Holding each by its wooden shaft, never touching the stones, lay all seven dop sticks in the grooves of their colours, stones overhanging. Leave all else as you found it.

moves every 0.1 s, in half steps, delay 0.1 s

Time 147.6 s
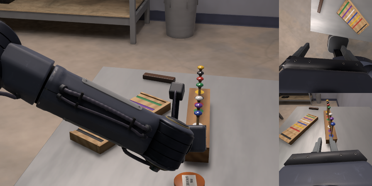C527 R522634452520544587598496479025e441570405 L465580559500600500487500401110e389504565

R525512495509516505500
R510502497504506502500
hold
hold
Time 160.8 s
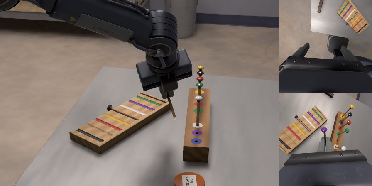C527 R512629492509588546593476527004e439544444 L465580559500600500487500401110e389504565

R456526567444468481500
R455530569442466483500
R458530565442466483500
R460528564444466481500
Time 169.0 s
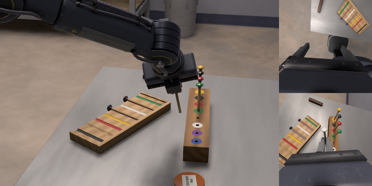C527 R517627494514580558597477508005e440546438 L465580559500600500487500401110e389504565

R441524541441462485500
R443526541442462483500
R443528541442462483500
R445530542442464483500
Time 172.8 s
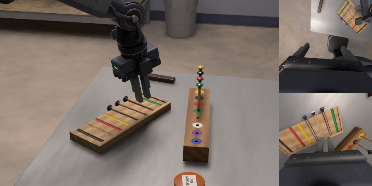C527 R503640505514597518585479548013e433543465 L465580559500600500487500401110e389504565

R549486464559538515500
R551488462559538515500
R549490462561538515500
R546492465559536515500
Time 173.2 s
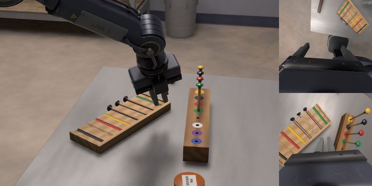C527 R513637498514584553596476513013e441549442 L465580559500600500487500401110e389504565

R546492467559536515500
R546492469559536515500
R542496471555534513500
R537496474549532512500
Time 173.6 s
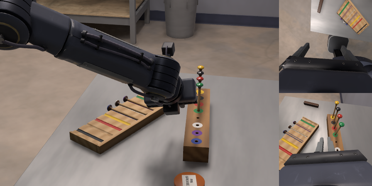C527 R523636491523559578597488480013e445562423 L465580559500600500487500401110e389504565

R533498478541526511500
R528502481531520508500
R518504486518512504500
R507500493508506501500
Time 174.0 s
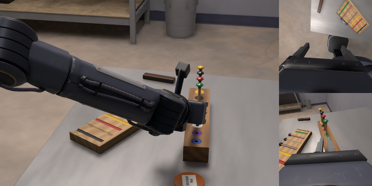C527 R529637487533542585593500464013e445573416 L465580559500600500487500401110e389504565

hold
hold
R507504527500498500512
R516508552
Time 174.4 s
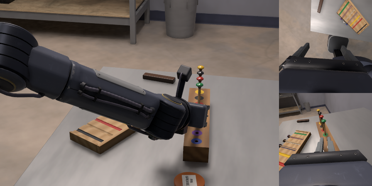C527 R530637488533541585593500464013e446574417 L465580559500600500487500401110e389504565

R518508565
R516504550
R510500533
R506498517500500498500
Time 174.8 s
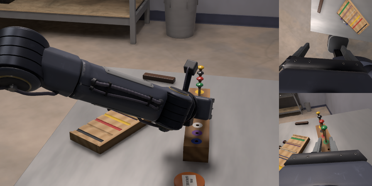C527 R534638500532541585593501464025e448579428 L465580559500600500487500401110e389504565

R501498506
hold
R498498500500500500500
hold
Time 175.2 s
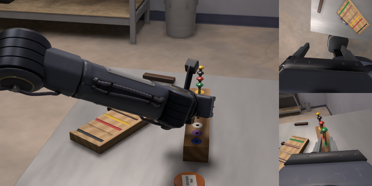C527 R534638501533540585593500464025e448580429 L465580559500600500487500401110e389504565

hold
R498498498500500500475
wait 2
R496498500
hold
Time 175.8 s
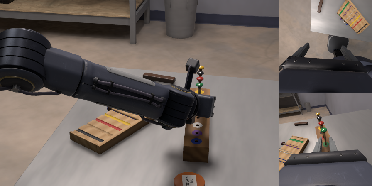C527 R535638501532541585594500465008e448580429 L465580559500600500487500401110e389504565

hold
R498494498
R498478498
R498460500
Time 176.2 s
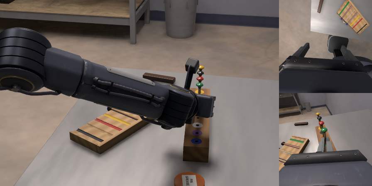C527 R535638501532541585594500465005e448579429 L465580559500600500487500401110e389504565

R498446500
R494446499498498500500
R484454500490492497500
R474466501479486493500
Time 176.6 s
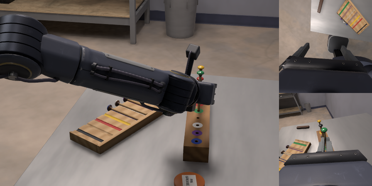C527 R534628501532542585594499465005e447570428 L465580559500600500487500401110e389504565

R465478506465478490500
R460488513455472489500
R455498521447466486500
R455506525443464485500
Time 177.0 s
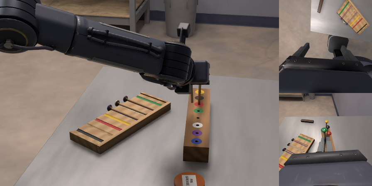C527 R527624503522561576598485484005e445558436 L465580559500600500487500401110e389504565

R454512529443464485500
R452516532441464485500
R452522532442464483500
R454526535442462483500
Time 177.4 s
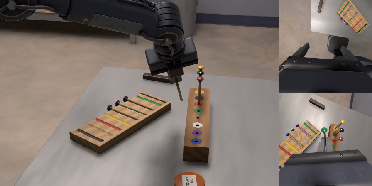C527 R518627509513586550595475518005e440551454 L465580559500600500487500401110e389504565

R453530537441462485500
R453530539441462485500
R455530539442464483500
R459530537444464483500
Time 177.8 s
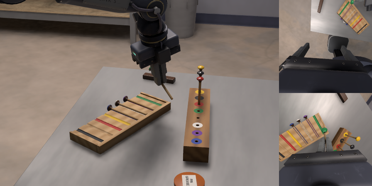C527 R509634517514598514583480553005e433553475 L465580559500600500487500401110e389504565

R463530536447468486500
R468528530455472487500
R472526529467478490500
R477522523477484493500
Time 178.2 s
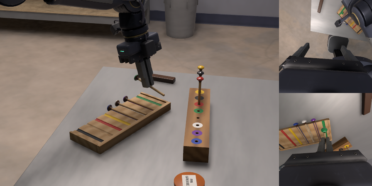C527 R502640525525596484567495574005e426563491 L465580559500600500487500401110e389504565

R487512510488492497500
R494504503
hold
hold
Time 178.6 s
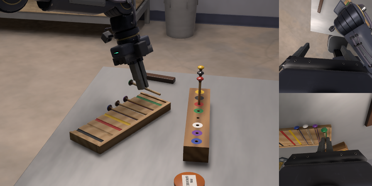C527 R500642527528593478563500578005e424566493 L465580559500600500487500401110e389504565

hold
hold
R498514498
R498528498
R496532498500502500500
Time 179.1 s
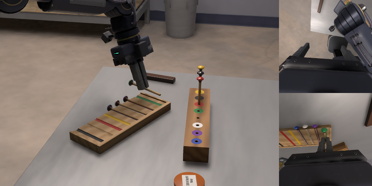C527 R500645527527594478563500578005e425568494 L465580559500600500487500401110e389504565

R498522498
R503514494
R507508491
hold
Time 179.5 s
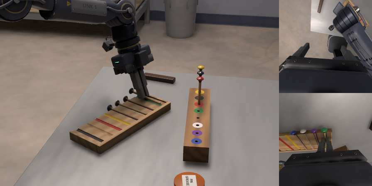C527 R501649527527594477564500577005e426572493 L465580559500600500487500401110e389504565

hold
hold
R496498498500500500510
R496498498500500500508
hold
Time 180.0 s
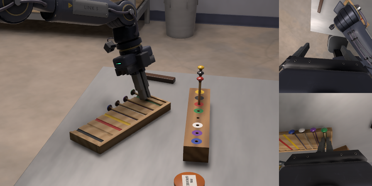C527 R501650526527594477564500577005e426572493 L465580559500600500487500401110e389504565

hold
R498490498
R498476498
R501464494506504501500
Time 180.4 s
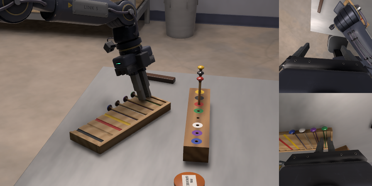C527 R501649526527594477564500577013e426570493 L465580559500600500487500401110e389504565

R507466489514510502500
R515472480526516505500
R519476472535524508500
R522478466543528509500
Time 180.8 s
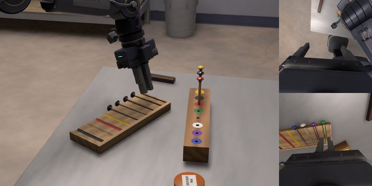C527 R504642524523596487570492571013e429561486 L465580559500600500487500401110e389504565

R524484467549532510500
R528484465553534512500
R531486463553534512500
R531488461553536512500
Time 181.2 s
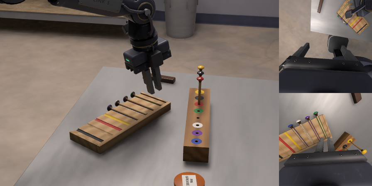C527 R509639517516597517585478547013e436553470 L465580559500600500487500401110e389504565

R531488461553536512500
R531490463553534510500
R533490464553534510500
R533492464553534510500
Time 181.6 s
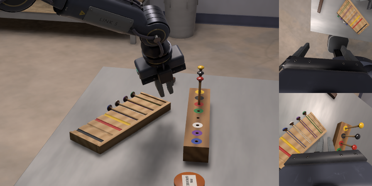C527 R516637509517586548595473514013e442553449 L465580559500600500487500401110e389504565

R530492465551534512500
R530494467553534512500
R530494469553534510500
R528496471549534510500
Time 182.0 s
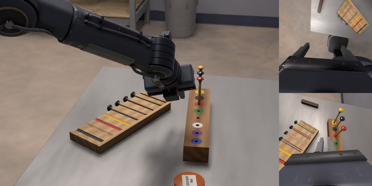C527 R523636503526565571597482482013e445561431 L465580559500600500487500401110e389504565

R525496473545530509500
R521498478536524506500
R517504480528518505500
R510502487518510504500
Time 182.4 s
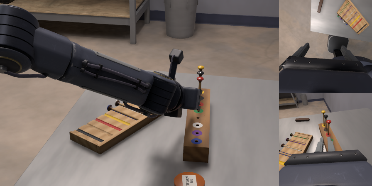C527 R529636497538545581591496459013e446571419 L465580559500600500487500401110e389504565

hold
R500498498
hold
hold
R509504525500500498512
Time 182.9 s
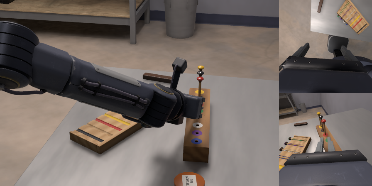C527 R530637496540541582590500456013e446573418 L465580559500600500487500401110e389504565

R520508551
R523508559
R520504549
R512500532
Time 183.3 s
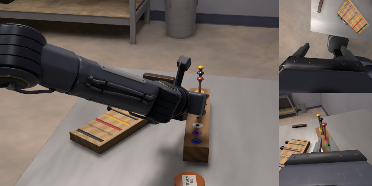C527 R534638505540541582590500457025e448578429 L465580559500600500487500401110e389504565

R506498517
hold
hold
R498498500
